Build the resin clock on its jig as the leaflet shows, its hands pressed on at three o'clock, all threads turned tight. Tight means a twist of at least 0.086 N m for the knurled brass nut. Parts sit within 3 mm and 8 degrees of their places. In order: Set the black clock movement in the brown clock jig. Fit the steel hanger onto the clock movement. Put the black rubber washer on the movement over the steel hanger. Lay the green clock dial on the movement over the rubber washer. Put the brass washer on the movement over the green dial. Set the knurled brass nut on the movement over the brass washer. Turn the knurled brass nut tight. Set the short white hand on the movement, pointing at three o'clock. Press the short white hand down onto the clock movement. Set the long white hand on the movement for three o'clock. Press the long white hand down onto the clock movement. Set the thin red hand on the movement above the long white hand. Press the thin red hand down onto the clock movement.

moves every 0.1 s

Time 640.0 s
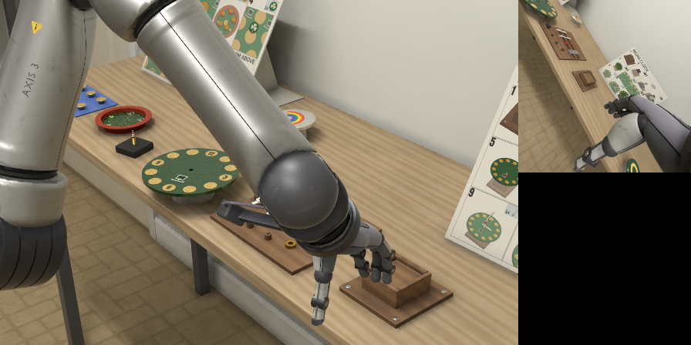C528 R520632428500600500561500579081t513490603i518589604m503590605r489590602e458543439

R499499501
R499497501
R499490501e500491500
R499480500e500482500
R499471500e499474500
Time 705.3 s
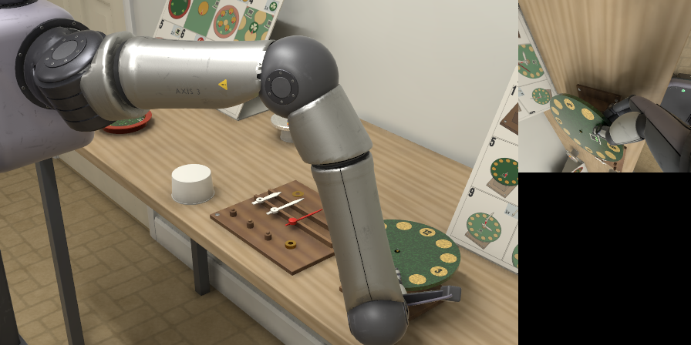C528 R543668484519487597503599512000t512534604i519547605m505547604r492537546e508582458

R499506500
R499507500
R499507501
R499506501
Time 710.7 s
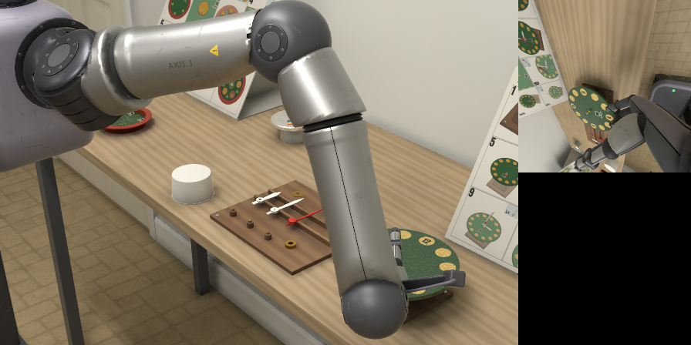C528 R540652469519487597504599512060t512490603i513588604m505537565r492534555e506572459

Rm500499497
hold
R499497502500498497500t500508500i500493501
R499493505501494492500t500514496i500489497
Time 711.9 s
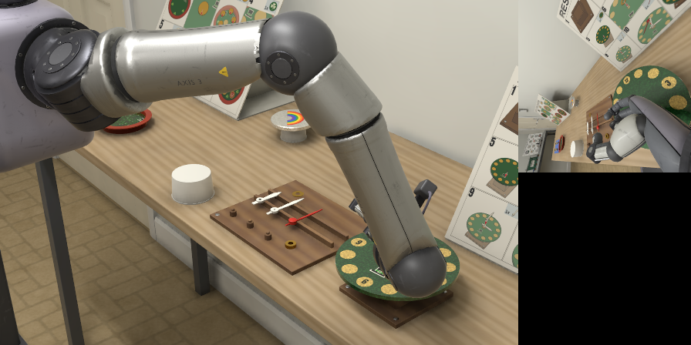C528 R532648501436490576557560556017t514518591i514559592m505536562r492534555e508576460

R487503577509460448500t500501500i500499500e515505537
R486504579509460448500t500500499i500498499e514500544
R485507579509459448500t501504499i501495498m500500498r500500499
R483509579509459449500t500501500i500499500m500501500r500499500
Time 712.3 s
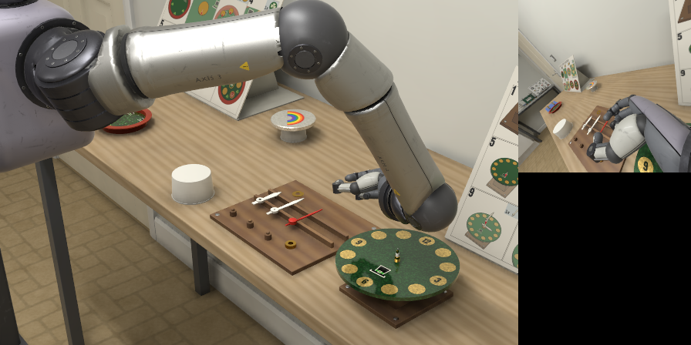C528 R525651526413529540546518587013t514520590i515555591m505537561r492534555e512576474

R482511578509460449500t501501501i500502501m500500501
R481514577509460449500m500500501r500500501
R480517576510460449500
R479522574510460448500e494493558
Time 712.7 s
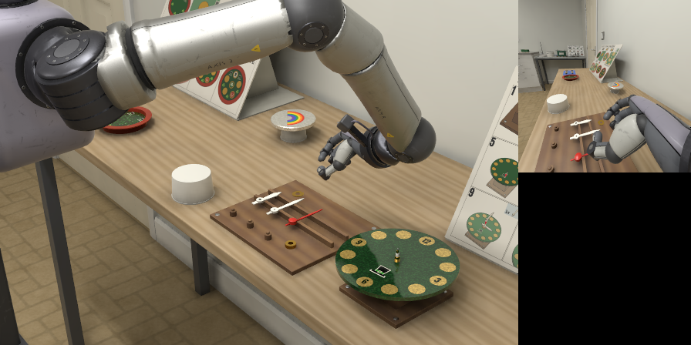C528 R519658550432573509502490599015t515520591i514558592m505537562r492534556e512574492

R479528570509461449500
R480533564509462451500
R482537553508466457500
R486538539507472465500
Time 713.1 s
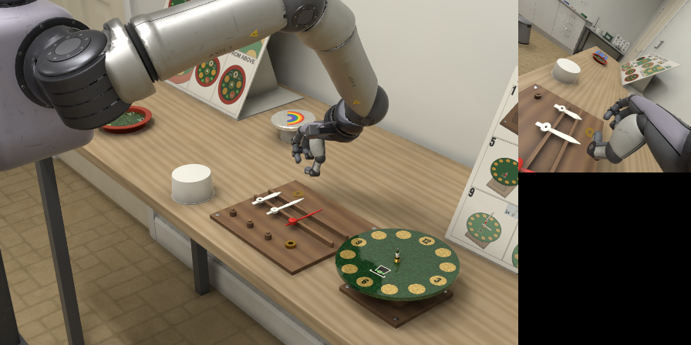C528 R513670570478597500454490588015t515520591i514558592m505537562r492534556e508574510

R490534525505480474500
R494527513503487483500
R496518506502493490500
hold
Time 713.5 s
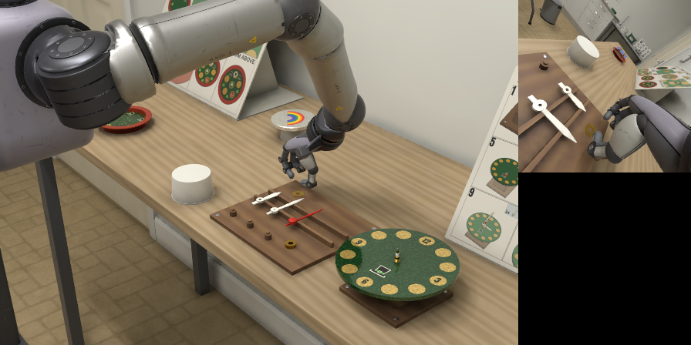C528 R512679575497600502440496580015t515520591i514558592m505537562r492534556e507579516

hold
R499500500500500499500
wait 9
R499500499
hold
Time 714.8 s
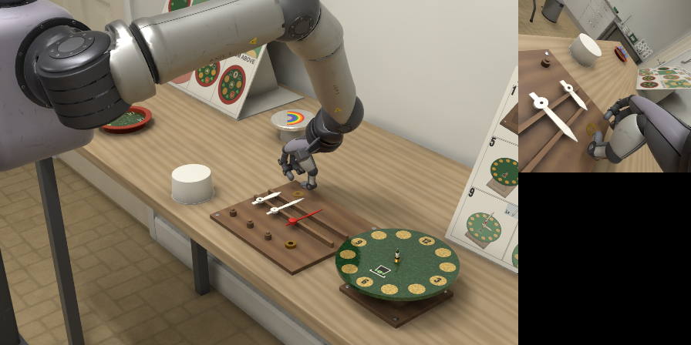C528 R512680575498600502440497580015t515520591i514558592m505537562r492534556e507580516

hold
R499499500
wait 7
R499503500
R498506500
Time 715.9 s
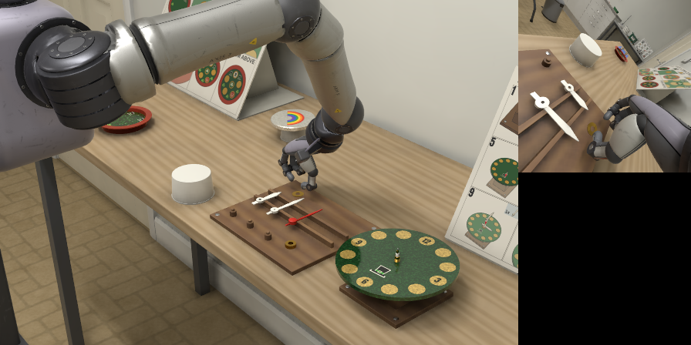C528 R512680575498600502440497580015t515520591i514558592m505537562r492534556e507580516

R498510500
R498511500
R499511500
R499509501
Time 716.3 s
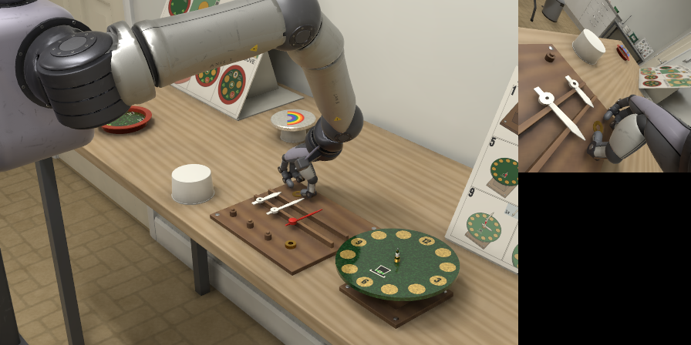C528 R512684575498600502440497580015t515520591i514558592m505537562r492534556e507583516

R499507500
R499504500
hold
R499502500t499500500
Rt500504500i500495500
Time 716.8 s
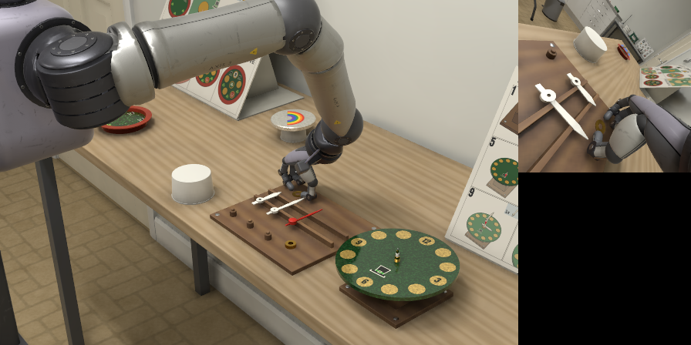C528 R512685575498600503440497580014t515521590i514558592m505537562r492534556e507584516

Rt500505500
Ri500495500
Ri501495500
Rt500502500i501495500
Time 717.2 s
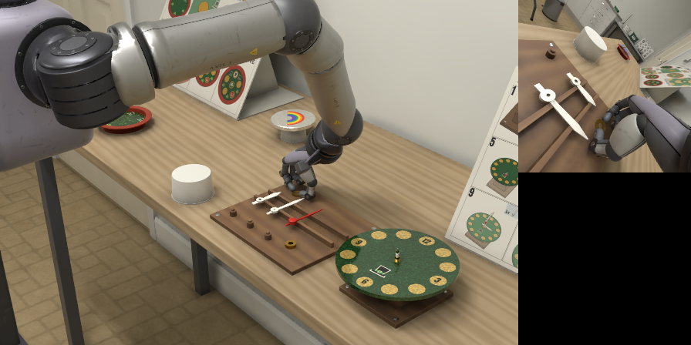C528 R512685575498600503440497580008t515524590i515553592m505537562r492534556e507584517

Rt500498500i500499500
Rt500500499i500498499m500500498r500500498
Rt500502499i500497499m500500497
Rr500500497
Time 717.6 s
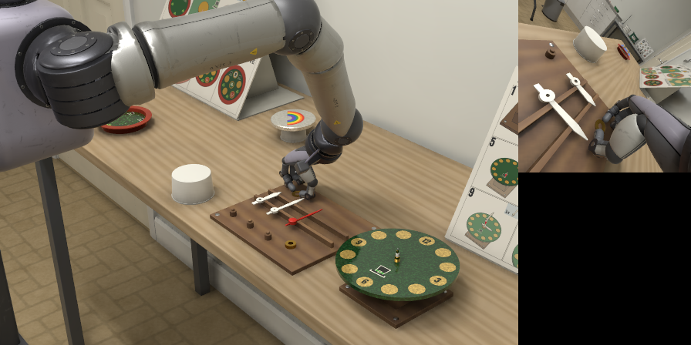C528 R512685575498600503440497580008t515524590i515552591m505537560r492534554e507584517

Rm500500497
hold
Rr500501498
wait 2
R499496499
R499489499
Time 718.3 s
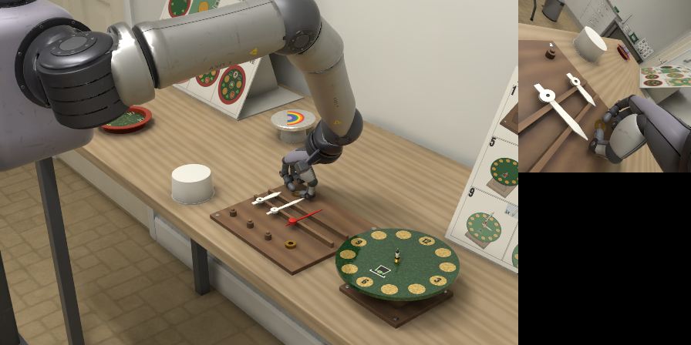C528 R512685575498600502439497580008t515524590i515552592m505537558r492535551e507584516

R499482499
R500477498
R502470491
R507464481e498467484
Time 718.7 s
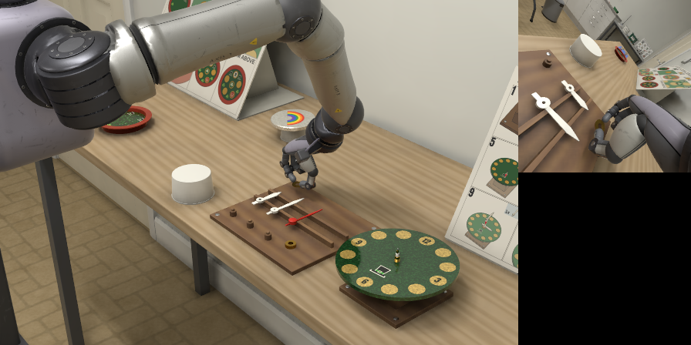C528 R512678574498600502440497580008t515524590i515552592m505537558r492535551e507578515

R514461462e500463471
R522463444e501465459
R527468431e502471451
R529476424e501479448
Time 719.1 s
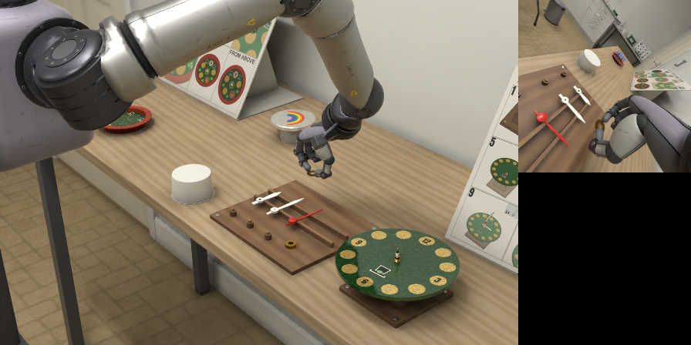C528 R520666559499600503440497580008t515524590i515552592m505537558r492535551e508567503

R530482421e501487450
R531488420e500493452
R532492419e499499455
R531496420e499505459
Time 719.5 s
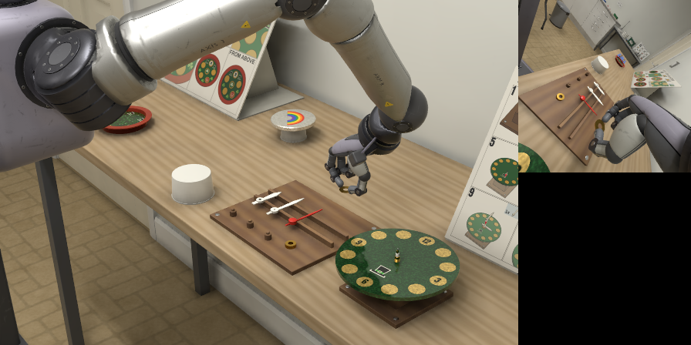C528 R531661533498600503440497580008t515524590i515552592m505537558r492535551e509563486

R530499424e500510464
R527502430e501514470
R523505441e502516477
R517508454e503517485
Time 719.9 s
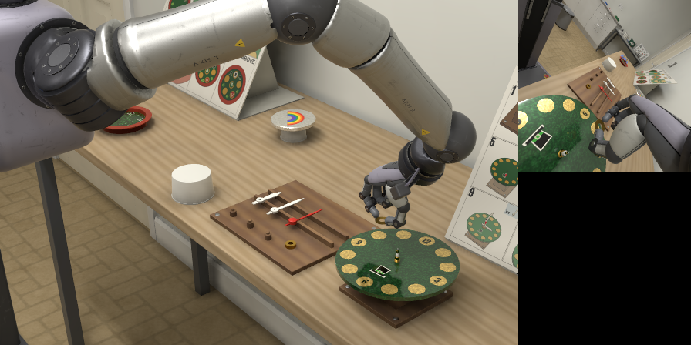C528 R542661509498600503440496580008t515524590i515552592m505537558r492535551e509567475

R511511470
R506513484
R502514494
R500514498
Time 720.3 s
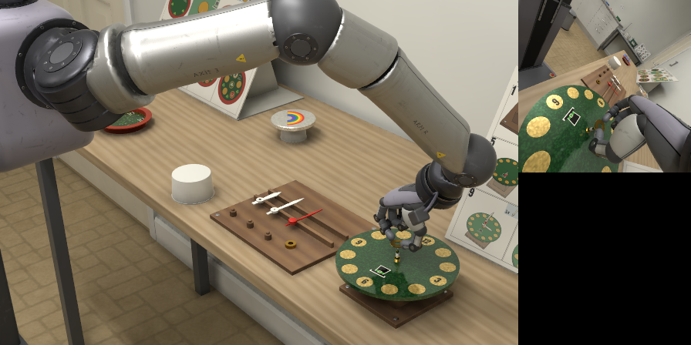C528 R546666501498600502439497580008t515524590i515552592m505537558r492535551e511572473

hold
hold
R499501501
hold
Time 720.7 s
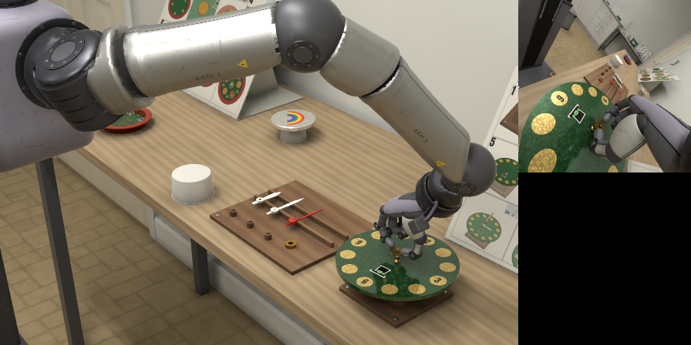C528 R546668501498600502440497580008t515524590i515552592m505537558r492535551e511574473

hold
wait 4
R499500500501500500500
R499501500
R499504499501500501500
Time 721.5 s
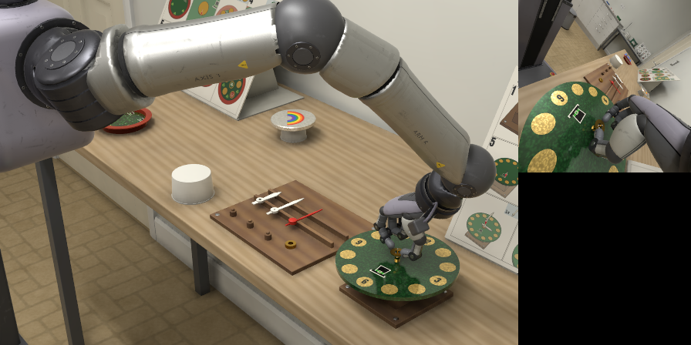C528 R546669501498600503440496580008t515524590i515552592m505537558r492535551e511574473

R499506500
R499508500
R499507501
R499505500
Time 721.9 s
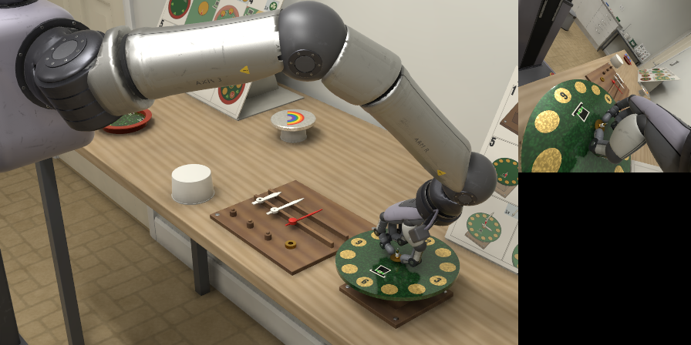C528 R546671501497600503440496580008t515524590i515552592m505537558r492535551e512577473

hold
hold
hold
hold
Rt500501500i501498499
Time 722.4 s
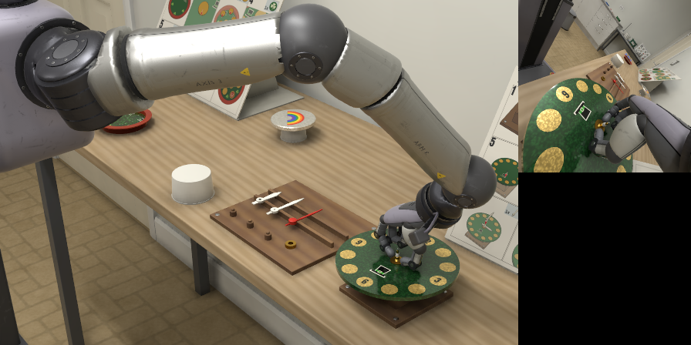C528 R546672501497600503440496580008t515524591i515552592m505537558r492535551e512577473

Rt501500500i500499500
Rt500498500i500502500
Rt499497500i499503500
Rt499495500i499507500m500500501r500500501
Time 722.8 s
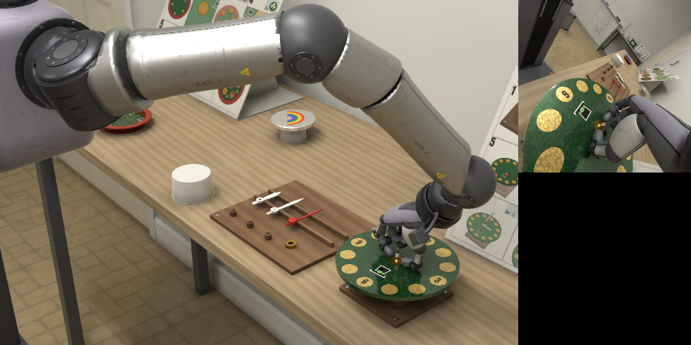C528 R546672501497600503440496580011t515522591i514554592m505537558r492535551e512577473

Rt499497500m500500503r500499502
Rm500500503r500499503
Ri500501499m500500503r500499503
hold
hold
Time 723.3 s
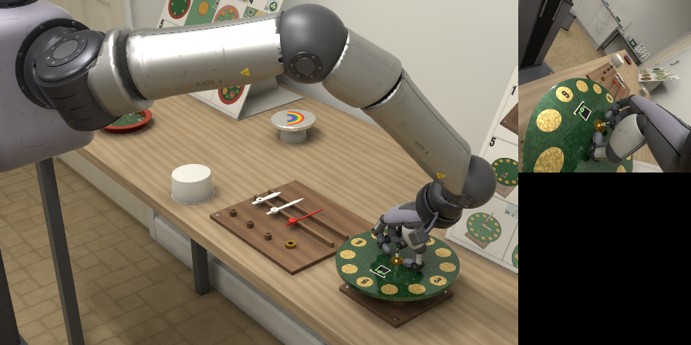C528 R546672501497600503440496580016t514519591i514559591m505536562r492534555e512577473

R499492501m500500501r500500501
R499484501t500501500
R497478502500498500500
R494478505500495500500
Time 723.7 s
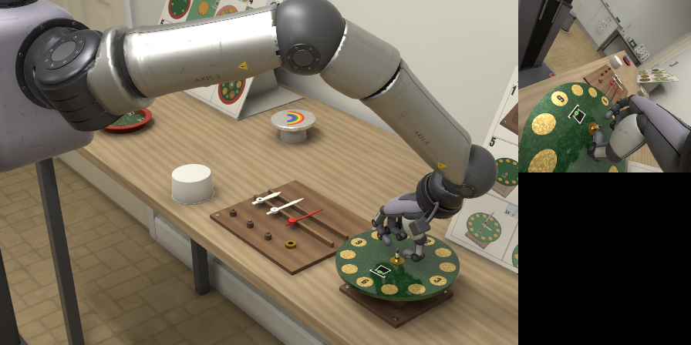C528 R546667501497600503439496579015t514520591i514559591m505536562r492534555e511575472

R485482513500489500500
R474487523500483500500
R461494535500477500500
R450500544500472500500
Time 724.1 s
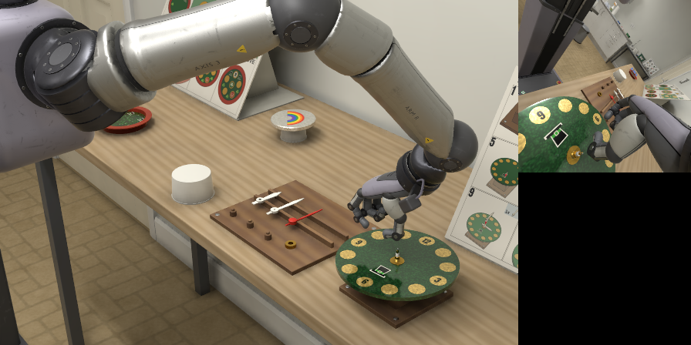C528 R536664509497600503424496565015t514520591i514559591m505536562r492534555e510569475

R444507549500470500500e500487536
R441512551500469500500e501492543
R444518548500470500500
R450523543500473500500
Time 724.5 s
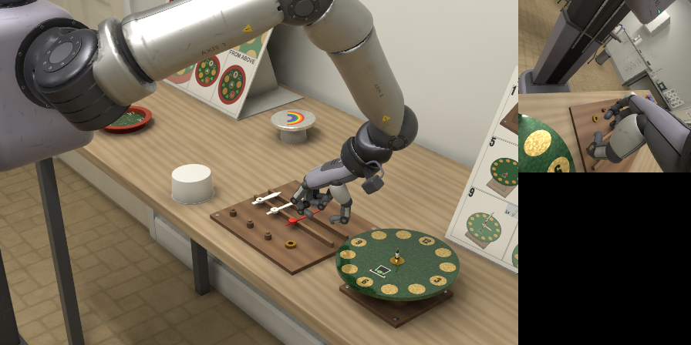C528 R517668524496600501406496535015t514520591i514559591m505536562r492534555e510565488

R460526534500477500500
R470527525500482500500
R481524515500488499500
R490519508501493500500
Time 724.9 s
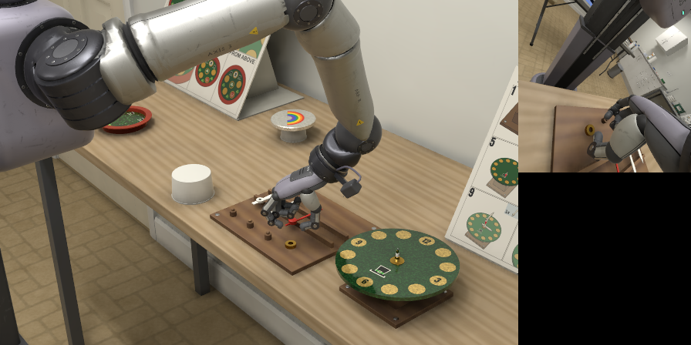C528 R507677532496600500401496515015t514520591i514559591m505536562r492534555e510570500

R495511504
R498505501500499500500
hold
hold
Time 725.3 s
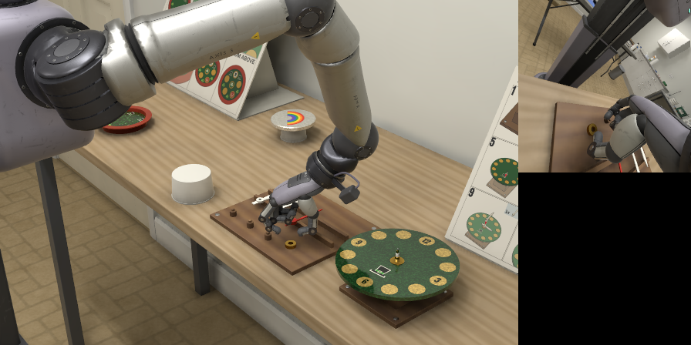C528 R507679532496600500401496514015t514520591i514559591m505536562r492534555e510573502

hold
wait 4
R499502501
R500506500
R500510500
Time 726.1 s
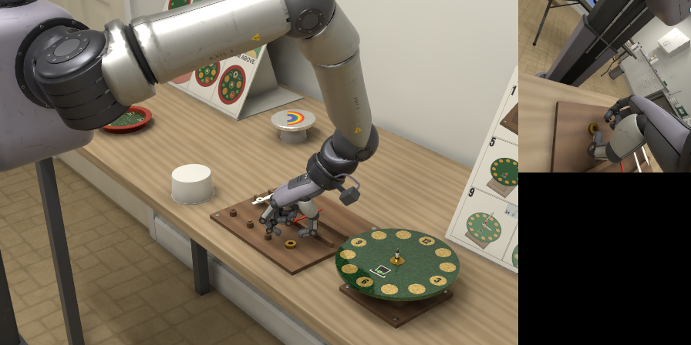C528 R507680532496600500401496514015t514520591i514559591m505536562r492534555e511574502

R499512500
R499511500
R499510501
R499507501
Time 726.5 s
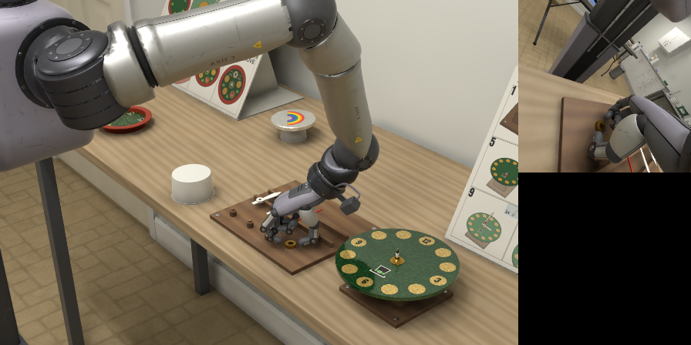C528 R507684532496600500401496514015t514520591i514559591m505536562r492534555e511577502

R499505501
hold
hold
Rt500503500i500496500
Rt500504500
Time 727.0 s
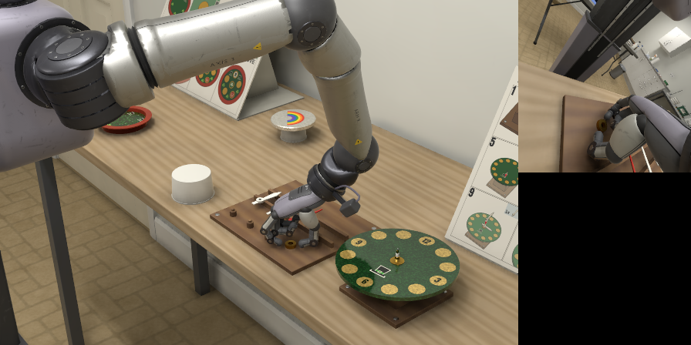C528 R507685532497600500401497514014t514521590i514558591m505536562r492534555e511578503

Ri501495500
Ri501496501
Rt501502501i501496501
Rt500502501i500495501
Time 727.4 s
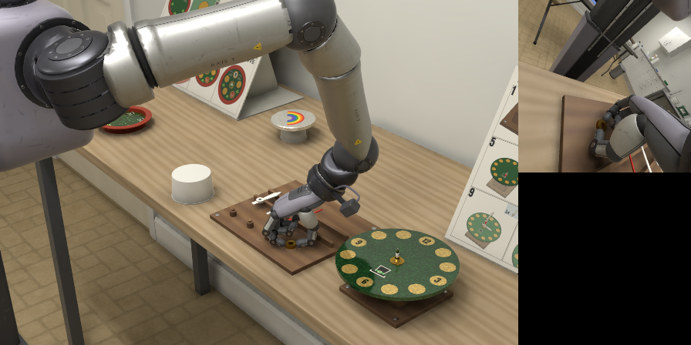C528 R507685532496600500401496514008t514524590i515553592m505536562r492534555e511578503

Rt500498500i499500500
Rt500501499i500498499m500500499r500500499
Rt501504498i501496497m500500497r500500498
Rt501505498i501495497r500500497
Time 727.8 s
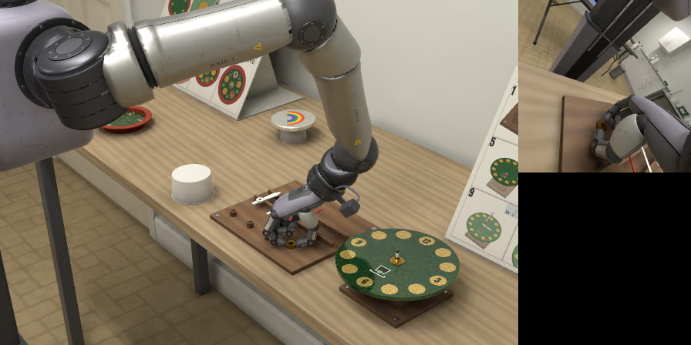C528 R507685532496600500401496514007t514525590i515551591m505536561r492534555e511578503

Ri501496498m500500497
Rt501505499i501495499m500500497r500500498
Rr500500498
Ri501494498m500500497r500500498
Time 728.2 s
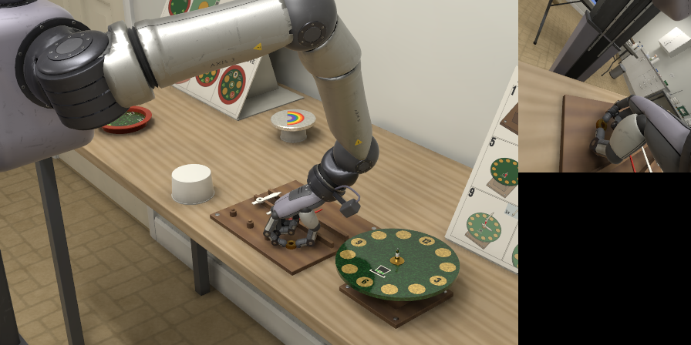C528 R507685532496600500401496514006t514526590i516551591m505537557r492534552e511578503

Rr500500498
hold
Rm500500498r500500498
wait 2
R499495500m500501499r500501499
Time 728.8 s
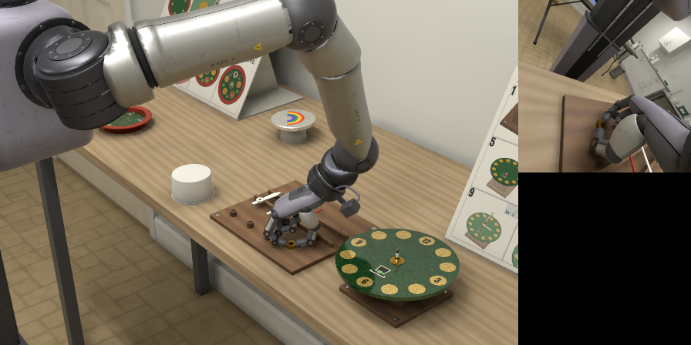C528 R507685532496600500401496514006t514526590i516551591m505537554r492534548e511578503

R499488500
R499482500
R499477499500499500500t501507498i501494498r500501499
R503469496500498500500e494475494
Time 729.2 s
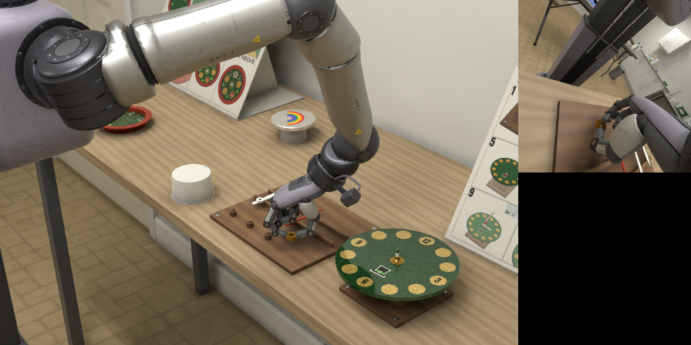C528 R507679532496600500401496513006t514526590i516551591m505538553r492535547e511574501

R510461490500497500500e492471491
R524457478500495500500
R538458466500493500500
R550465455500492499500
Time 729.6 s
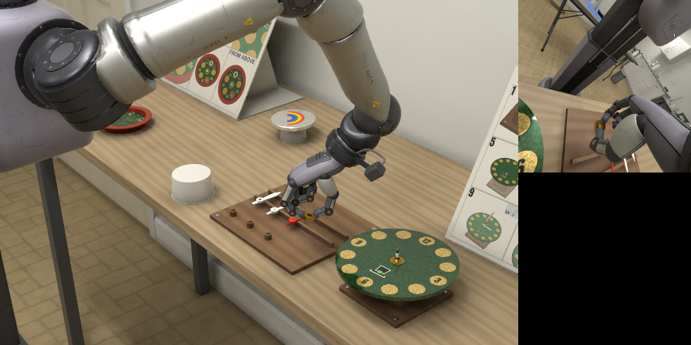C528 R516666524497600501400497507006t515526591i516551592m505538553r492535547e509565496

R557475448500491499500
R558485447500490499500
R555494450499490500500
R546502458499492500500e509529490
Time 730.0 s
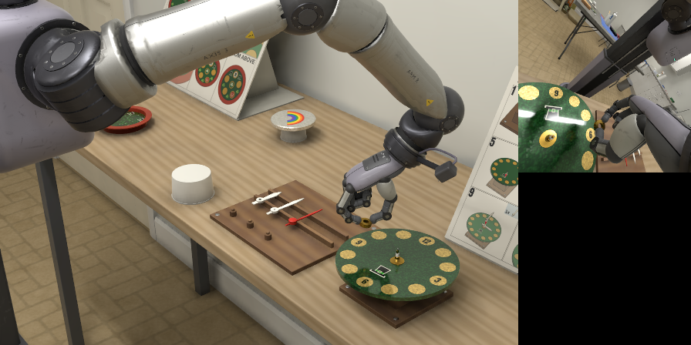C528 R537661508497600501400497496006t515526591i516550592m505538553r492535547e511568489

R536508467499493499500e509530493
R523512478
R512515488500497499500
R504516496
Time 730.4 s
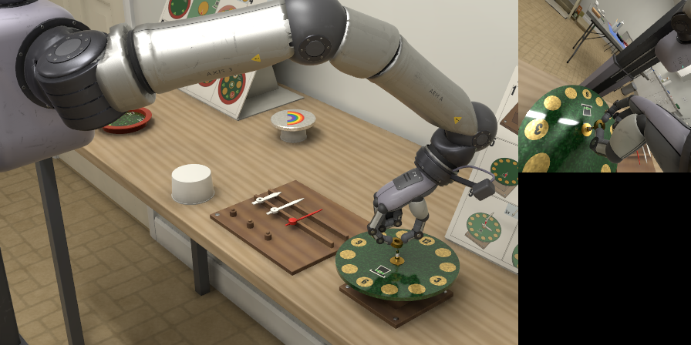C528 R545665501497600500400497491006t515526591i516550592m505538553r492535547e513577488

R500514499
R499509501
hold
hold
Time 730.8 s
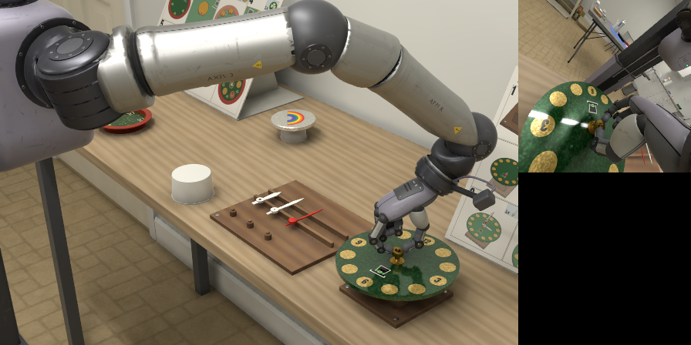C528 R545668501497600500400498491006t515526591i516550592m505538553r492535547e514580488

R499500500
hold
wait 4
R498499501498500497500
R498499501497500494500
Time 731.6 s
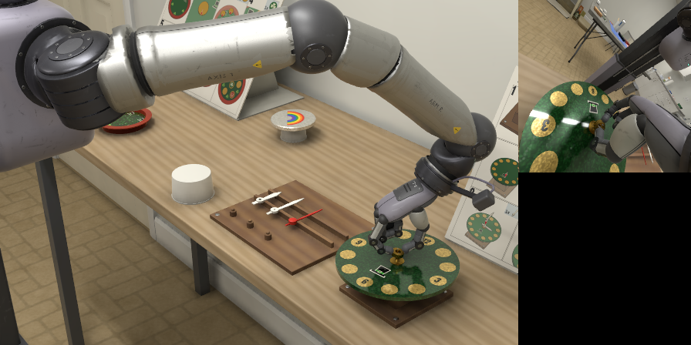C528 R545669501499600499400499491006t515526591i516550592m505538553r492535547e514580488

R498499501495500490500
R497500500495500489500
R497501500495500489500
R498503500496500491500
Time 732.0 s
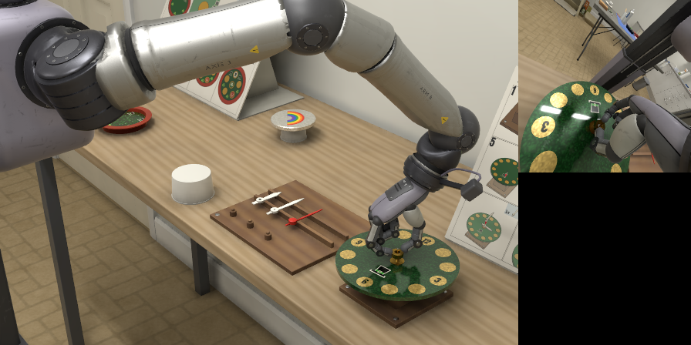C528 R545669501511599494401511491006t515526591i516550592m505538553r492535547e513575489

R499503501
R499504501
hold
hold
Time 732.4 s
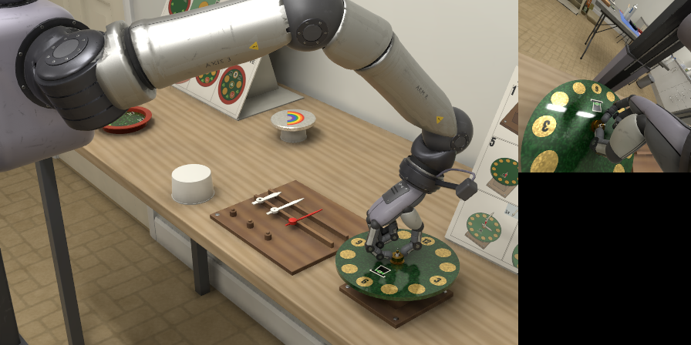C528 R545670501514599493401514490006t515526591i516550592m505538553r492535547e512573489

hold
R499500500t501507496i500494498r500501500
hold
hold
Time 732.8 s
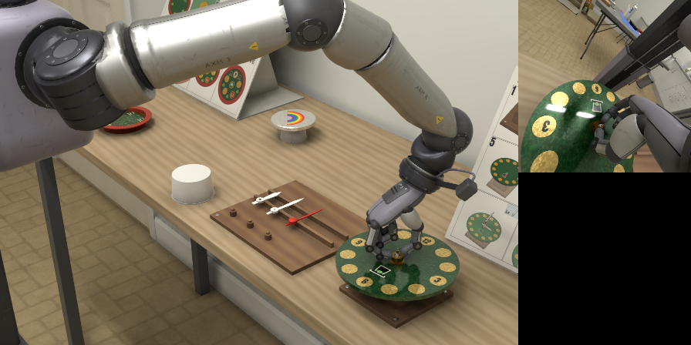C528 R545670501514599493401514490006t515525591i515550592m505538553r492536547e512573489

R500500501500513500500t502509495i501494497
R500500501500527500500
R501500501500543500500
R501500501500554499500t501509495
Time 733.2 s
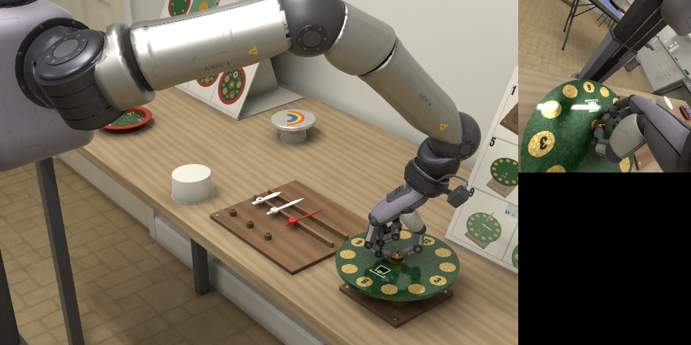C528 R545670501512599489403514522006t515525591i516550591m505538553r492536547e513574487

R502500501500561500500
R502500500500564500500
R502499500500564500500
R502499499500564500500e491485474
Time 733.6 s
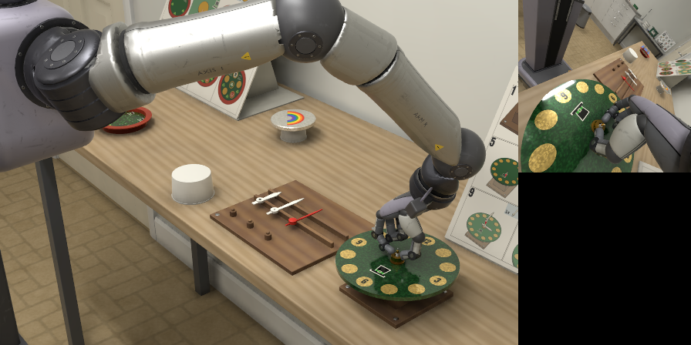C528 R546671501502599484443514581006t515525591i516550591m505538553r492536547e512573477

R502499499500564500500
R501499498500564500500
R501499498500564500500
R501499498500564500500
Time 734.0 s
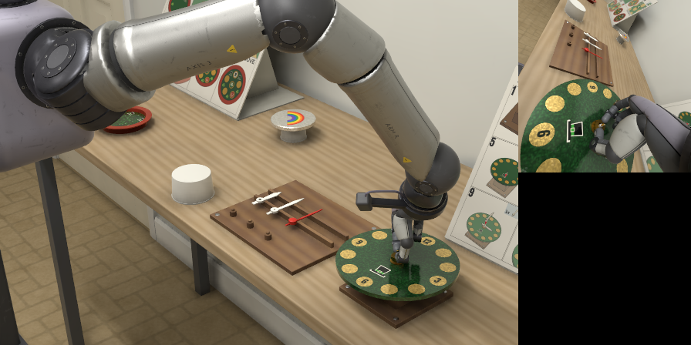C528 R546671500490599487513514598006t515525591i516550591m505538553r492536547e508567469

R500499498500564500500
R500499497500564500500
R499500497500564500500
R499500497500564500500
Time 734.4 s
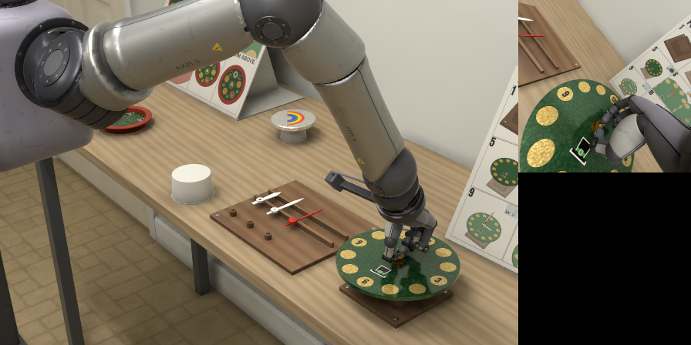C528 R546671500484599498576514563006t515525591i516550591m505538553r492536547e504562462

R498500497499564500500e491509475
R497500498499564500500
R497499498499564501500
R496499498499563500500
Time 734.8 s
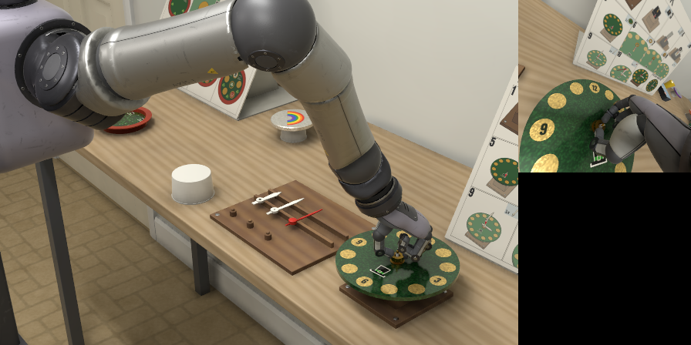C528 R546671499486599510599514495006t515525591i516550591m505538553r492536547e502566455

R496499499499563500500
R496499499499562500500
R497499500500556500500
R497499500500547499500t500507496i500495498
